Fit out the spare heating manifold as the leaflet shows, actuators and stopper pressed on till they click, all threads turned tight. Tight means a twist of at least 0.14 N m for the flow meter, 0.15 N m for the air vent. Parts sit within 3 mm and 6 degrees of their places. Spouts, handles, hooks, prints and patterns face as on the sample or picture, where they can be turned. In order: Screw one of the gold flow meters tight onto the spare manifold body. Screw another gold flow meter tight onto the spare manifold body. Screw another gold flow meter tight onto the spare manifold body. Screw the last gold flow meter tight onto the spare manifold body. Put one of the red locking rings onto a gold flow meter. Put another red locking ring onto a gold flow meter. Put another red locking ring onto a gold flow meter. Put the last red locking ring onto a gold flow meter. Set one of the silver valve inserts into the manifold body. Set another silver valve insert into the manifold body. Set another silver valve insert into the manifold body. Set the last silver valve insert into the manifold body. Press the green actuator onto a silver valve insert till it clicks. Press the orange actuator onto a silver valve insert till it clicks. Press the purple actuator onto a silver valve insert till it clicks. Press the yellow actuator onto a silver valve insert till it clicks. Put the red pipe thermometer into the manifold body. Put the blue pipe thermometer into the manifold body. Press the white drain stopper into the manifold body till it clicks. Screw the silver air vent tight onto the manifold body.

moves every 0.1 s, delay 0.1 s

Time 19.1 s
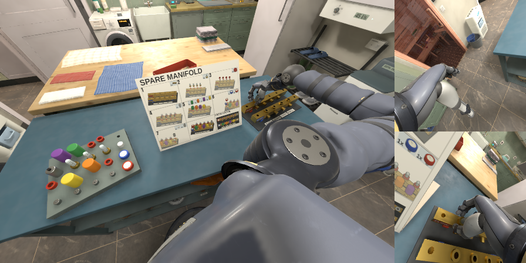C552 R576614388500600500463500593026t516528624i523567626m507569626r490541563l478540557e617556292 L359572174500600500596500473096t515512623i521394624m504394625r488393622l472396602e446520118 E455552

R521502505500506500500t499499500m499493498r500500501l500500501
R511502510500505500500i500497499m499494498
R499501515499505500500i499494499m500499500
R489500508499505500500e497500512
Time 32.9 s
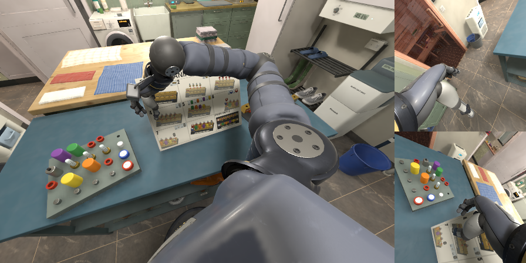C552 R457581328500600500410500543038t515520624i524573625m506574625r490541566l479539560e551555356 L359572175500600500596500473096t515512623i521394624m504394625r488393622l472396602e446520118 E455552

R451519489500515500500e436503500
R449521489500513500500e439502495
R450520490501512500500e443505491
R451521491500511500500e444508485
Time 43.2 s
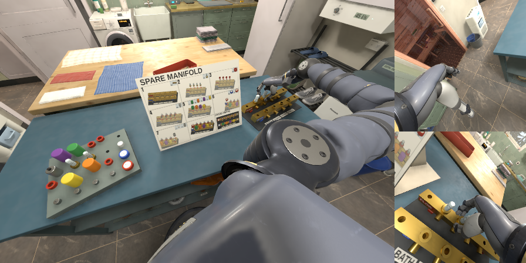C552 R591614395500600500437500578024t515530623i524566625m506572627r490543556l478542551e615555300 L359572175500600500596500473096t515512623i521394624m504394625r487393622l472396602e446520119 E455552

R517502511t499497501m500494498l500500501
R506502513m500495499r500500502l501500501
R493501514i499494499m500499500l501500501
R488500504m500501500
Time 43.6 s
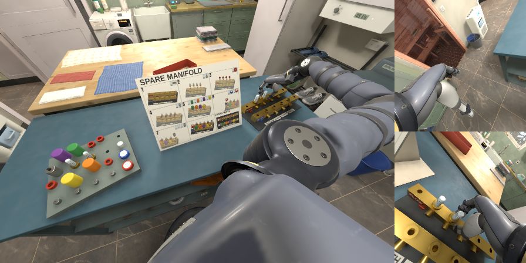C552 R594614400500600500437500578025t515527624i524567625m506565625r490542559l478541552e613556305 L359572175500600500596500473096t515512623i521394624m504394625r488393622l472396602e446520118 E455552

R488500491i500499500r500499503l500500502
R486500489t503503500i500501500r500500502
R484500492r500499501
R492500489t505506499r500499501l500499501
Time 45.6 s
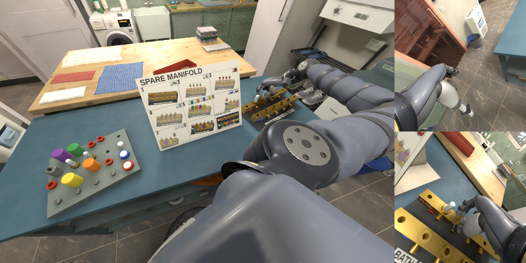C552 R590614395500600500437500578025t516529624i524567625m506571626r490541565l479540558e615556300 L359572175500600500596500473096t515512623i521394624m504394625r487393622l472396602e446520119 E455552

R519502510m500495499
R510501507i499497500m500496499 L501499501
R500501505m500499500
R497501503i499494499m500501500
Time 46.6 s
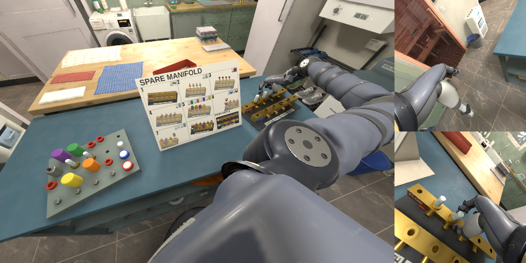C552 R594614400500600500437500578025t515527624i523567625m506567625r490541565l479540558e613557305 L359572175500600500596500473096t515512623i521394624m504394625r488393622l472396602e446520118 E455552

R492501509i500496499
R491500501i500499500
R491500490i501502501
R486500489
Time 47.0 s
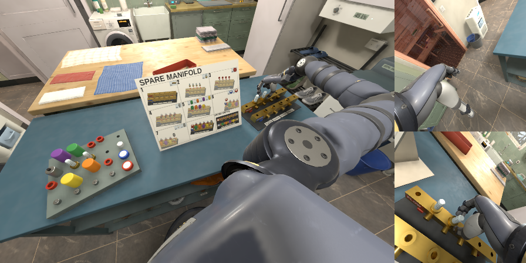C552 R592615400500600500438500578027t512524624i523564625m506567625r490541565l479540558e612557306 L359572175500600500596500473096t515512623i521394624m504394625r488393622l472396602e446520118 E455552

R482500492t504504500
R491500489t505506500i500501500
R504500485t504508500
R513500493t501503500
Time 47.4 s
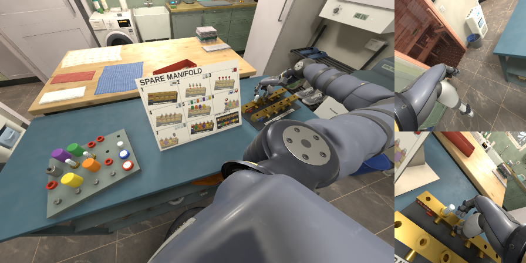C552 R588615396500600500438500578025t516527625i524566626m506567625r490541565l479540558e614556302 L359572175500600500596500473096t515512623i521394624m504394625r488393622l472396602e446520118 E455552

R516501505t499499500
R518502511
R517502511m500494499
R506501513
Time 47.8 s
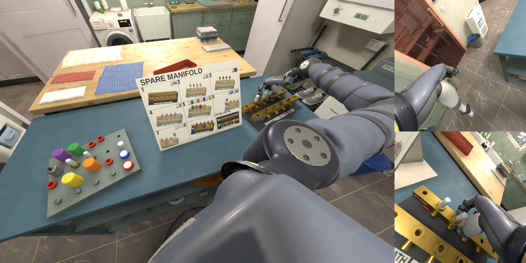C552 R594615398500600500437500578027t515527625i525571626m506568625r490541565l479540558e614557302 L359572175500600500596500473096t515512623i521394624m504394625r488393622l472396602e446520118 E455552

R492501514i499494499m500499500
R487501504
R488500491i500499500m500501500l500500501
R486500488i500501500
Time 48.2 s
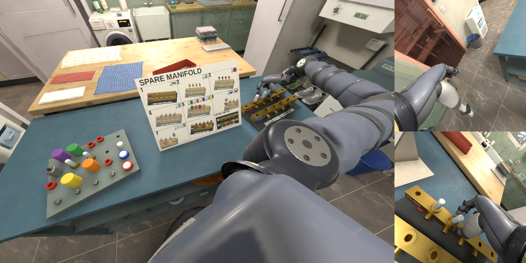C552 R591615401500600500438500578027t512524625i524566625m506566625r490541565l479540558e612556306 L359572175500600500596500473096t515512623i521394624m504394625r488393622l472396602e445520118 E455552

R483500492t505504499
R492500489t505506499
R504500485t504507499 L499500500
R512500494t501503500
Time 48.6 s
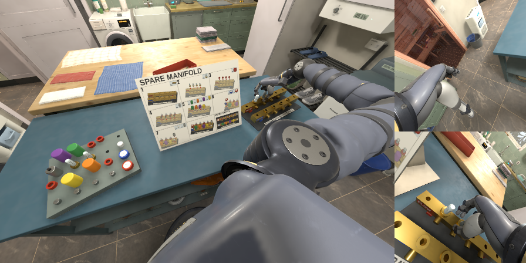C552 R587615397500600500437500578026t515526624i524567625m506567625r490541565l479540559e614555302 L359572175500600500596500473096t515512623i521394624m504394625r487393622l472396602e446520119 E455552

R516501504t499499500r500499501 L501500500
R519501510 L501500501
R518502512m499494499
R506502514m499495499
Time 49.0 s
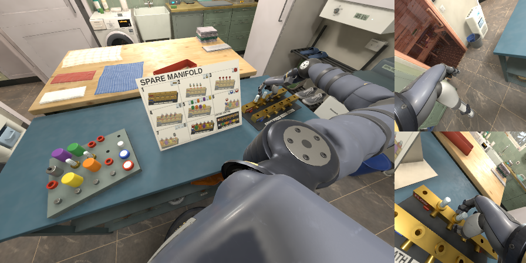C552 R594615398500600500437500578028t516527624i525571626m507569626r490540565l479540559e614556302 L359572175500600500596500473096t515512623i521394624m504394625r487393622l472396602e446520118 E455552

R492501513i499495499m500499500
R487500503
R488500491m500501500e504501490
R486499489t502503500e504501490
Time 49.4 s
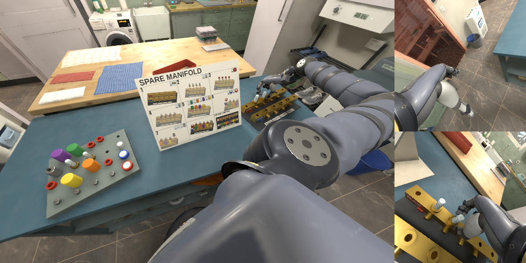C552 R592615401500600500437500578027t513524624i524566625m506566625r490540566l479540559e612556306 L359572175500600500596500473096t515512623i521394624m504394625r488393622l472396602e445520118 E455552

R483499493t504504500e502500494
R492500495t504506500 L499500500
R505500496t503505499i500497500m500496500l500499501
R510499499t501502499i500496500m500495500 L500500500
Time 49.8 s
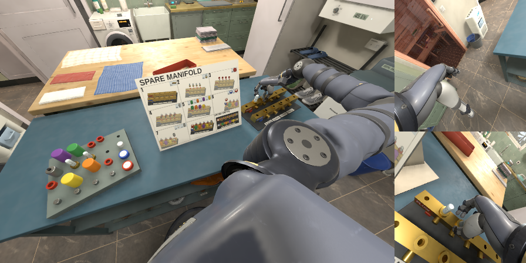C552 R588615397500600500438500578027t515524625i524566625m506566625r490540566l479540559e614556303 L359572175500600500596500473096t515512623i521394624m504394625r488393622l472396602e446520118 E455552

R509499502i500496500m500495500
R507500502500502500500i500496500m500500499 L500500500
R504500501500506500500i500496500m500500499 L500500501
R502500500500517500500t499505499i499499499m500495498
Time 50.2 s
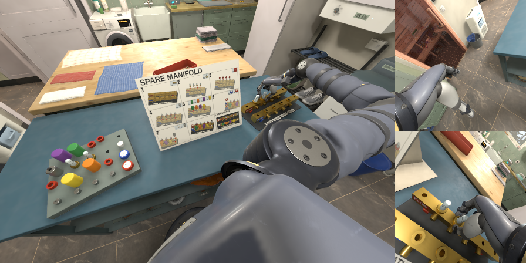C552 R591615398500600500439500579024t516525624i524562625m506565626r490540566l478539560e614557302 L359572175500600500596500473096t515512623i521394624m504394625r488393622l472396602e446520118 E455552

R502500499500527500500t500514497i498494498m500490497r500501498l501501498
R502500499500532500500t502523493i498490496m499487495r500500497
R502500500500532500500t503523493i498487496m499486495r500500497l501500497e501476495
R502500500500527499500m499485494r500500497l501500497
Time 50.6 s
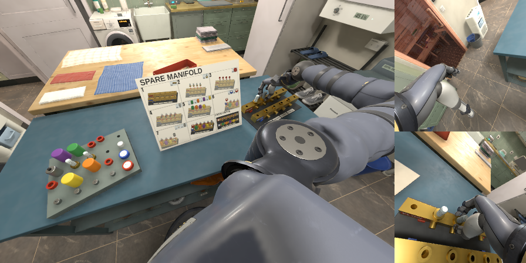C552 R591615398500600500468500595021t515528624i524562625m506565625r490540564l479539558e615550299 L359572175500600500596500473096t515512623i521394624m504394625r488393622l472396602e446520118 E455552

R502500499500522499500r500500497
R503501499500517500500t505522493i498489496r500500497l500500498
R503500499500512500500t506522493r500501497l500500498
hold
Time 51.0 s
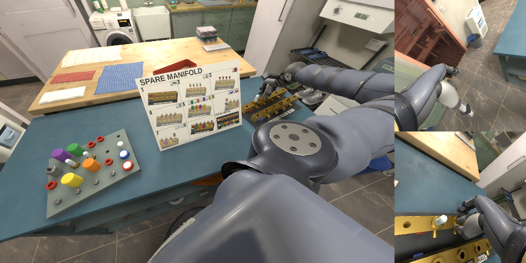C552 R591615398500600500500500600020t513528624i524560625m506564626r490540560l479539555e615544300 L359572175500600500596500473096t515512623i521394624m504394625r488393622l472396602e446520118 E455552

R503500499500503500500t507522493r500501497l500501498
hold
hold
R503500498500504499500t508525492i497489496m499484493r500501499l500501499
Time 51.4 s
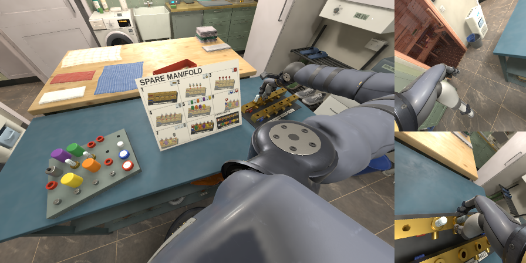C552 R591615398499600500505500600020t513528624i525560625m506564626r490541557l478540552e615544300 L359572175500600500596500473096t515512623i521394624m504394625r488393622l472396602e446520118 E455552

R503500499500507499500t508526490i497488495
R503500499500509500500m499483492r500501499l500501499
R503500498500509500500t509527490r499501499
R503500498499506500500
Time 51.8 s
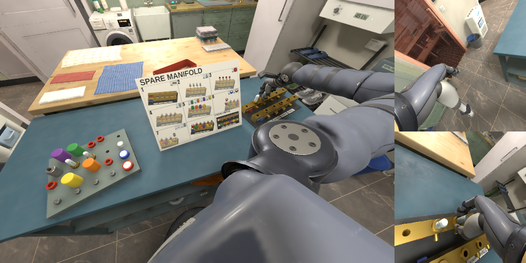C552 R591615398500600501514499599019t512528623i524560625m506565626r490542556l478541551e615544301 L359572175500600500596500473096t515512623i521394624m504394625r487393622l472396602e446520118 E455552

hold
R504500498500502500500
Rt511526491m499482492
hold
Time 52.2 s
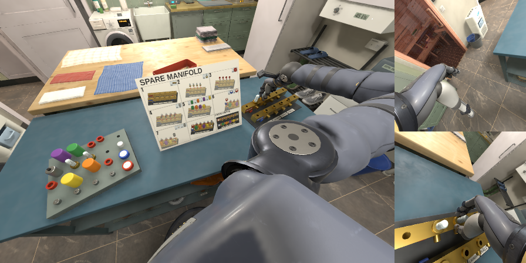C552 R591615398499600500517500599019t512528623i524560625m506565626r489543556l478542551e614544301 L359572175500600500596500473096t515512623i521394624m504394625r488393622l472396602e446520118 E455552

R504500498500502499500
R504500498500506499500t512527490
R504500499499510500500t510520494i498491497m499486494
R504500499499509500500t503507498i499497499m500495498
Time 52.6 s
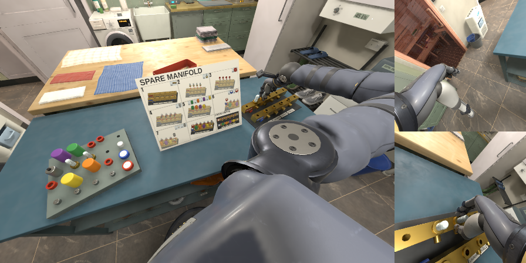C552 R591615398500600501521499598019t512528623i525560625m506565626r489543556l478542551e614544301 L359572175500600500596500473096t515512623i521394624m504394625r488393622l472396602e446520118 E455552

Rt500499500i500501500m500501500
Rt501498500i500503500m500502500
Rt501497500i500504500m500503500
Rt501496500i499504500m500504500
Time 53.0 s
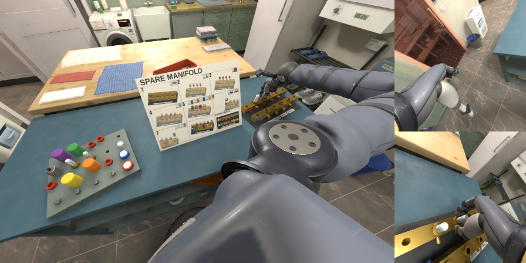C552 R591615398500600500526500597024t512526624i525563625m506567626r489543556l478542551e614544302 L359572175500600500596500473096t515512623i521394624m504394625r488393622l472396602e446520118 E455552

R501500499t501493500i500510500m500507499r500500503l501498502
Rt502496501i499510500m500505500r500499504l501497503
R498500500i499507500r500498507l501498505 L500500499
Rt502500501i499501500r500500504
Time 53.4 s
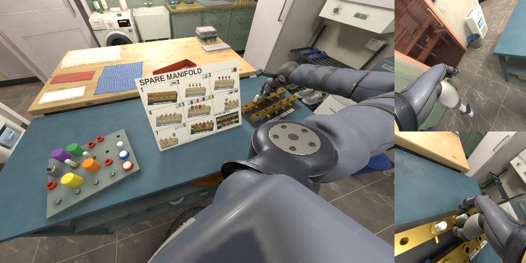C552 R592615398500600500527500596039t513520624i525574625m506574626r490542559l479539554e614544302 L359572175500600500596500473096t515512623i521394624m504394625r488393622l472396602e446520118 E455552

R499500500500499500500t501500500r500500504l500500503
R500500500500495500500m500499499
R500499500500489500500r500500502l500500502
R501499499500481500500r500500502e501493495 L500500501
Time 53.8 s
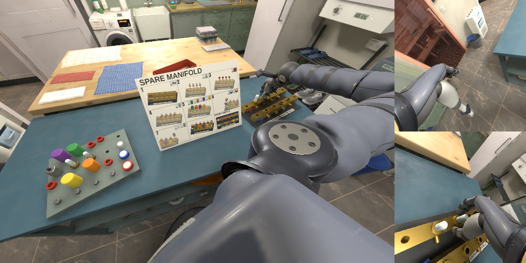C552 R591615398500600500522500598038t515520624i524573625m506573625r490541564l478539558e614544302 L359572175500600500596500473096t515512623i521394624m504394625r488393622l472396602e446520118 E455552

R501500499500475500500l501500502e499485497
R501500500500472500500r500499501
R501499501500471500500
R500499501500469500500
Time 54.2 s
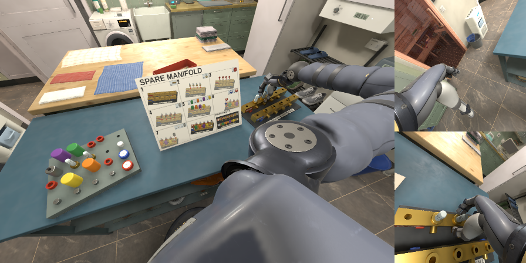C552 R592615398500600499485501599038t515520624i524573625m506573625r490541566l479539560e614540301 L359572175500600500596500473096t515512623i521394624m504394625r488393622l472396602e446520119 E455552

R500500500500468500500
R499500500500468501500
R499495500501477501500
R499489500501489500500 L499500500
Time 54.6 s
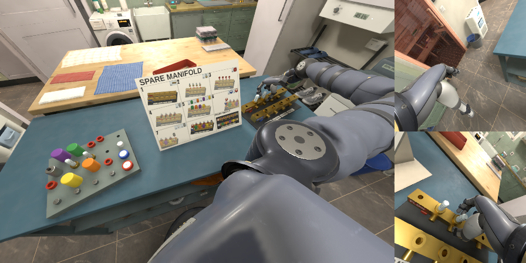C552 R591614398500600500443500582038t515520624i524573625m506573625r490541566l479539560e614550302 L359572175500600500596500473096t515512623i521394624m504394625r487393622l472396602e445520118 E455552

R499479498
R497469496
R491463489500496500500
R482462480500492500500
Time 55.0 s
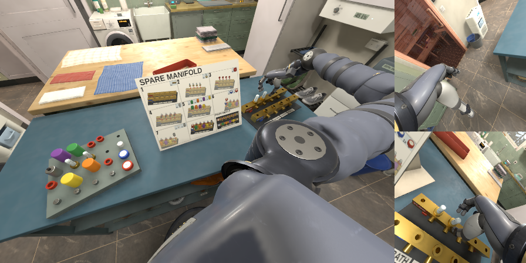C552 R590604397500600500438500579038t515520624i524573625m506573625r490541566l479539560e614549301 L358572175500600500596500473096t515512623i521394624m504394625r487393622l472396602e446520118 E455552

R474466472500489500500
R468473466499486500500
R466480463499483500500
R467485464500482500500
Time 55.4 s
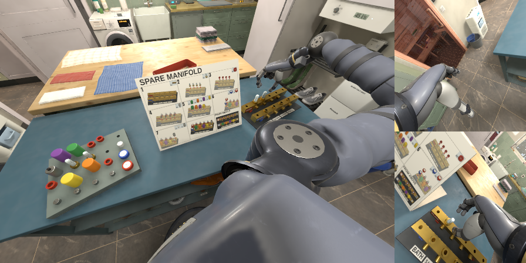C552 R579590384500600500425500566038t515520624i524573625m506573625r490541566l479539560e616546294 L358572175500600500596500473096t515512623i521394624m504394625r488393622l472396602e446520119 E455552

R469489467500481501500
R471491471499481501500
R470494475499481500500
R468496477499480500500
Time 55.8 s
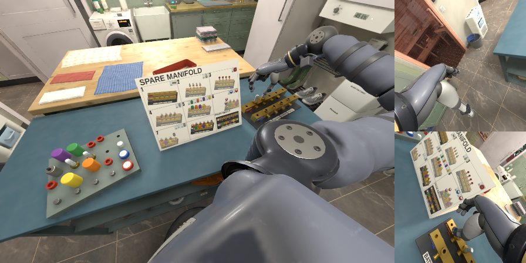C552 R566585370500600501410500543038t515520624i524573625m506573625r490541566l479539560e617546290 L358572175500600500596500473096t515512623i521394624m504394625r488393622l472396602e445520119 E455552

R462497479499480501500 L500500500
R456498479499481501500
R452499479500483500500
R450500480500484500500
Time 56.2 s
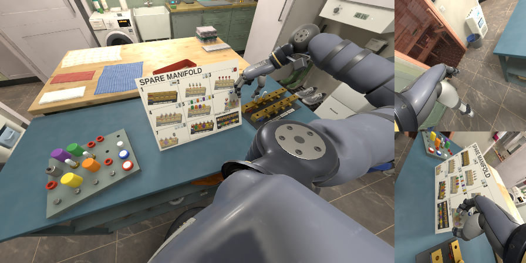C552 R551584362500600500402500518038t515520624i524573625m506573625r490540566l479539560e616547295 L359572175500600500596500473096t515512623i521394624m504394625r488393622l472396602e446520118 E455552

R449501480500485501500e489504531
R448501480499487501500
R449502481500488500500
R449502481500489500500
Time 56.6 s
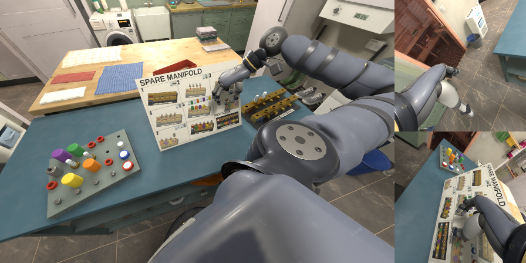C552 R529585353500600500400500496038t515520624i524573625m506573625r490541566l479539560e612548307 L359572175500600500596500473096t515512623i521394624m504394625r488393622l472396602e446520118 E455552

R449502480500491501500
R449502479500492501500
R449503479500493500500
R449503480500494500500
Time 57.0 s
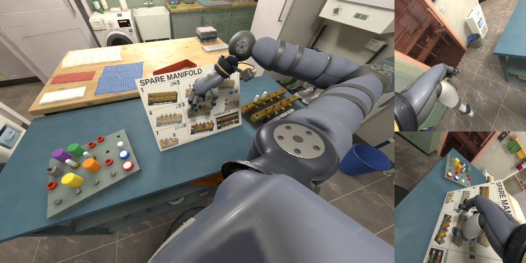C552 R504586343501600500402501480038t515520624i524573625m506573625r490540566l479539560e603548324 L359572175500600500596500473096t515512623i521394624m504394625r488393622l472396602e446520118 E455552

R449503480500496501500
R449504480500498501500
R449504480
R449505480500502501500
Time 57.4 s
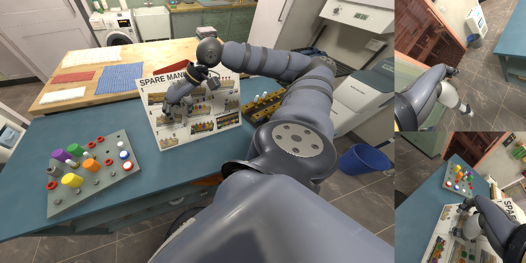C552 R484588335501600500403501475038t515520624i524573625m506573625r490540566l479539560e585551341 L359572175500600500596500473096t515512623i521394624m504394625r487393622l472396602e446520118 E455552

R449506481500506501500e448505526
R450506482500510500500e446502522
R449506484500508500500
R448508485500504501500
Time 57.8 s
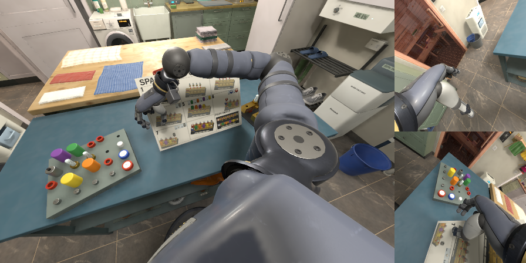C552 R462589327501600500402501483038t515520624i524573625m506573625r490540566l479539560e561553353 L359572175500600500596500473096t515512623i521394624m504394625r487393622l472396602e446520118 E455552

R448510487
R448510488500499501500
R448510488500498500500
R448510488501498500500e445502495
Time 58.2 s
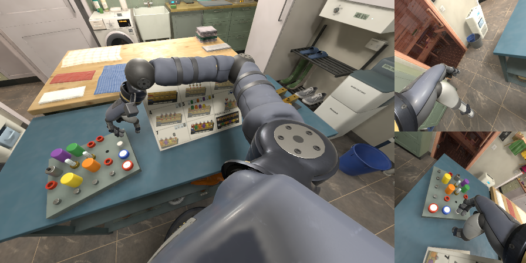C552 R436594320500600499401500485038t515520624i524573625m506573625r490540566l479539560e536556357 L359572175500600500596500473096t515512623i521394624m504394625r488393622l472396602e446520118 E455552

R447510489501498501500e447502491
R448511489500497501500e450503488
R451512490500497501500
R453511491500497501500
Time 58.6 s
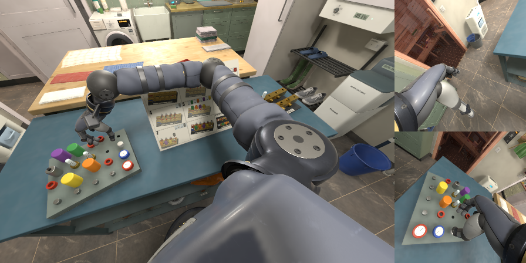C552 R414598314501600500402501481038t515520624i524573625m506573625r490540566l479539560e513557353 L359572175500600500596500473096t515512623i521394624m504394625r488393622l472396602e446520119 E455552

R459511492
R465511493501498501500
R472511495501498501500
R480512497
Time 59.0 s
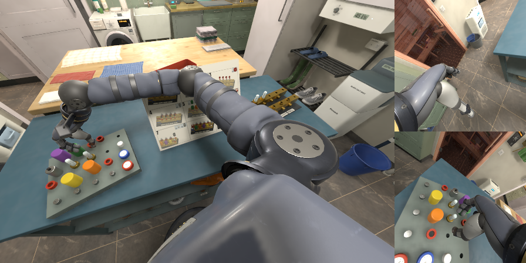C552 R397603310500600500403500477038t515520624i524573625m506573625r490540566l479539560e496560346 L359572175500600500596500473096t515512623i521394624m504394625r488393622l472396602e446520119 E455552

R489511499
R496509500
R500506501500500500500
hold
